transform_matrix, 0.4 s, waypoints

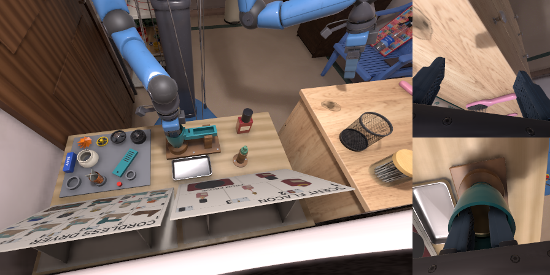R 478 -19 886, 0 1 -100, -100 -6 0, 23. L 359 620 1045, 24 35 -90, -79 62 3, 94. Base. Camera 842 52 1461, -51 6 -86, 11 99 1
right matrix: 0.057 -0.998 0.000 0.478 -0.998 -0.057 0.006 -0.019 -0.006 -0.001 -1.000 0.886; gripper: 0.023
left matrix: -0.567 -0.787 0.244 0.359 -0.705 0.616 0.350 0.620 -0.426 0.027 -0.905 1.045; gripper: 0.094
base: 0.000 0.000 0.000

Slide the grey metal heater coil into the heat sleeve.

right matrix: 0.057 -0.998 0.004 0.478 -0.998 -0.057 0.008 -0.019 -0.008 -0.005 -1.000 0.890; gripper: 0.013
left matrix: -0.567 -0.787 0.243 0.360 -0.705 0.616 0.350 0.620 -0.426 0.027 -0.905 1.046
